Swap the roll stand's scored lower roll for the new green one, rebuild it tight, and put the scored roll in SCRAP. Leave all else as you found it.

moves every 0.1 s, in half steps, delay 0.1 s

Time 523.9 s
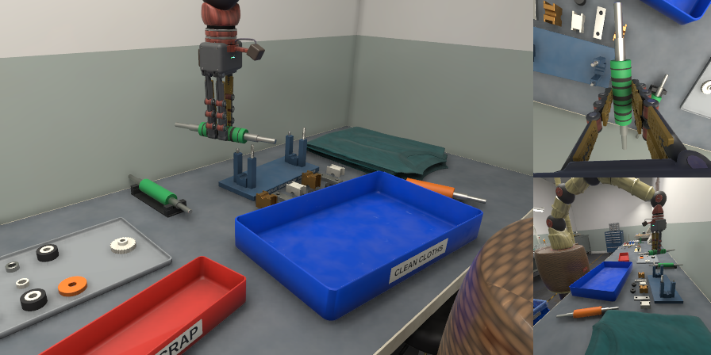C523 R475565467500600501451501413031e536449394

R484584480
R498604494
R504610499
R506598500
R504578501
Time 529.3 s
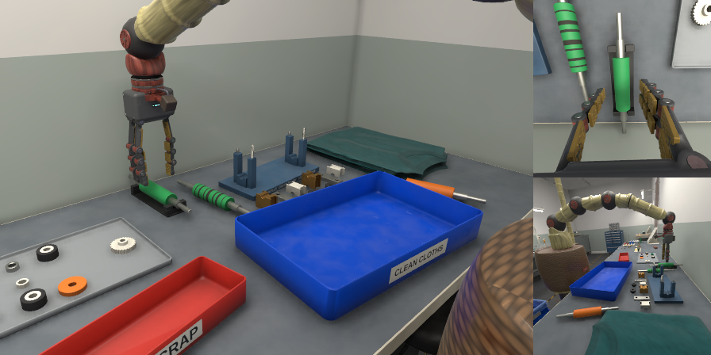C523 R440590462501600500429500429060e513482396

R503538497
R505530496500500500461
R504516499
R504504499
R504498499501500502500
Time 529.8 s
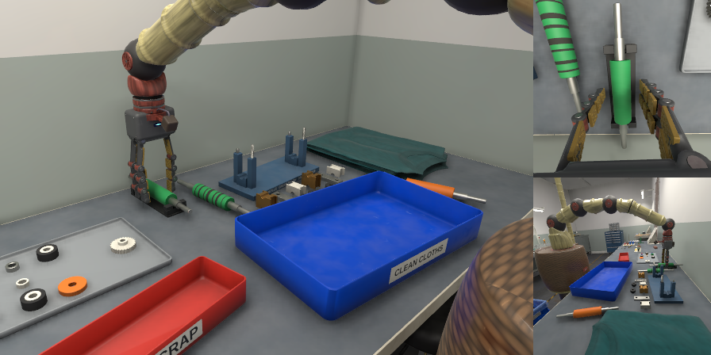C523 R440599462501600500429500429060e512488396

hold
hold
hold
hold
hold
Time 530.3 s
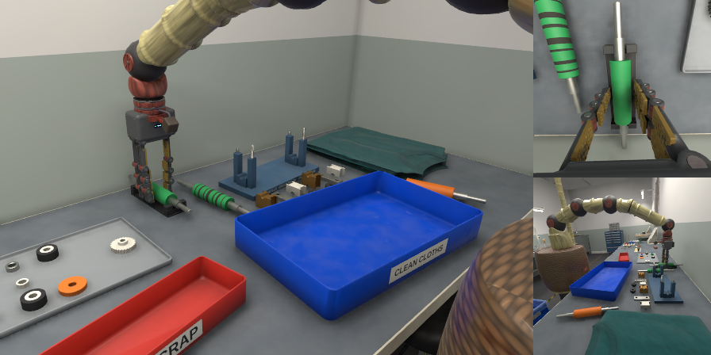C523 R440599462500600500429500429037e512488396

hold
R507474495
R511448490
R512410487
R517384483
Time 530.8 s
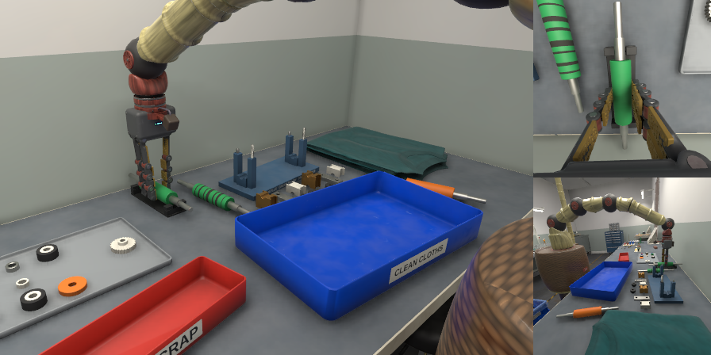C523 R440596461500600500429500429031e513484396

R519374482
R520382484
R526406495499492498500
R536432511499480498500
R558462532498460501500
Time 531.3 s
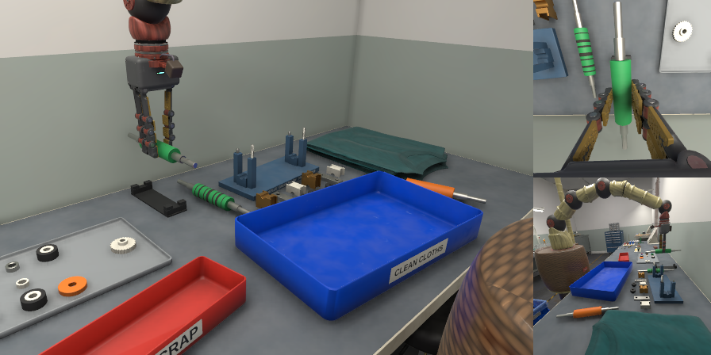C523 R445569457500600501431500428031e519463391

R580482552498442501500
R595492563500430500500
R598492567502426499500
R598492565502424499500
R598494565502424499500
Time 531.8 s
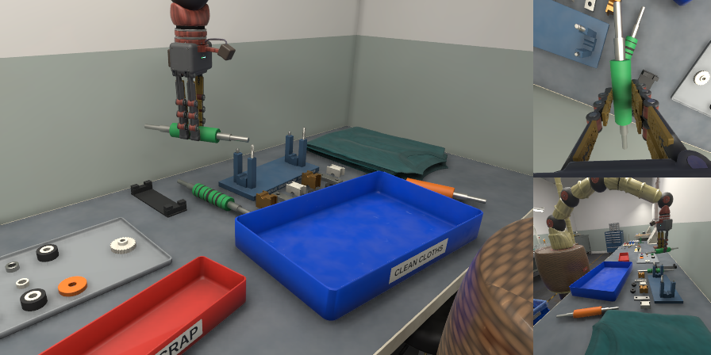C523 R464566470499600500474500404031e529457396

R598496565502424499500
R598494567502426499500
R598492567500426500500
R596494565499426498500
R589498557502428499500
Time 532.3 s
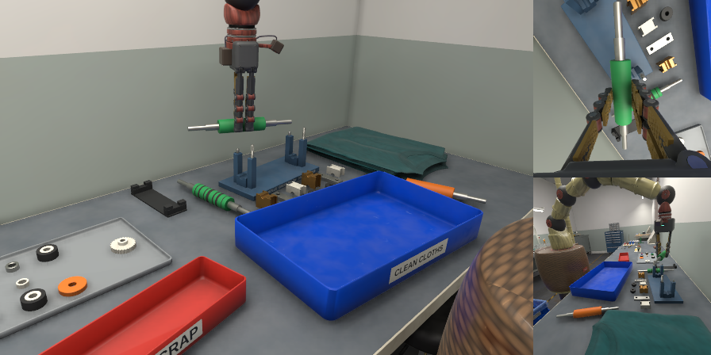C523 R488565487499600500539500408031e541456405

R575506548502436499500
R549514531502460499500
R526524514501482497500
R509518501
R501504497
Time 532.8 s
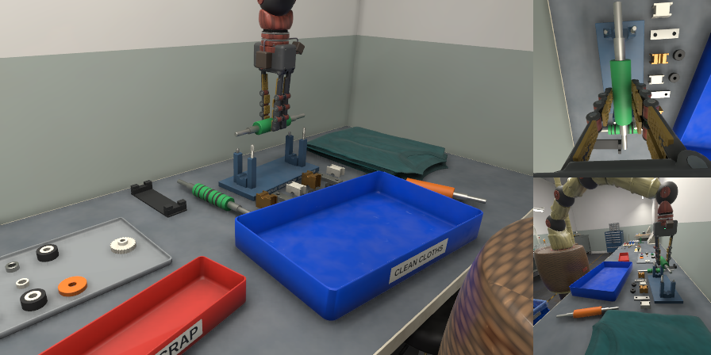C523 R504569499500600500574500433031e549460411

hold
R501492496
hold
hold
hold
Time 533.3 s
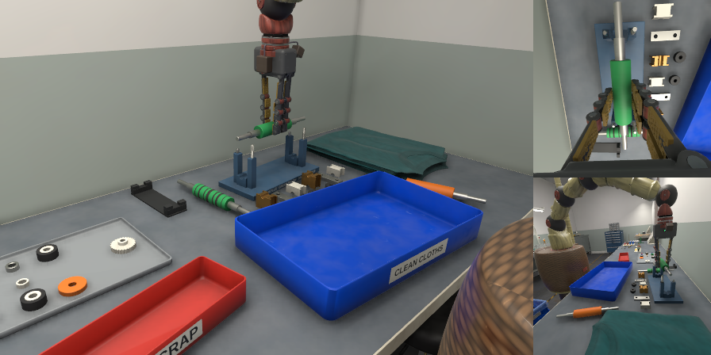C523 R504571499500600500575500433030e548460411

R499494496
hold
R499494496
hold
hold
R501510497501500502500
